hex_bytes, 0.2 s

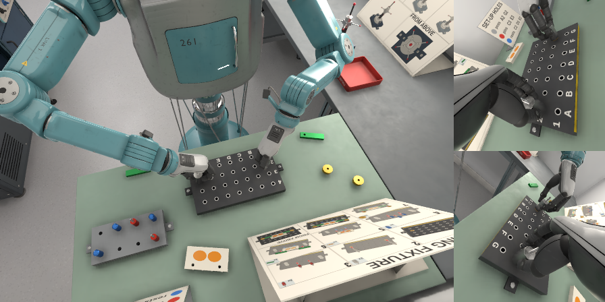R -113 665 304, -1 100 -1, 99 1 16, 17, tips 15 31 124, 24 63 125, 6 63 125. L 91 664 359, 1 100 0, 53 0 85, 18, tips 16 -29 124, 24 -62 126, 6 -62 125. Base. Camera 719, -4 86 50, 100 4 0

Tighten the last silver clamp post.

8047FE801802810B6FF918008008008008008008008008007FF80C7FF8047FCB32F88800800800800800800800800800800800800
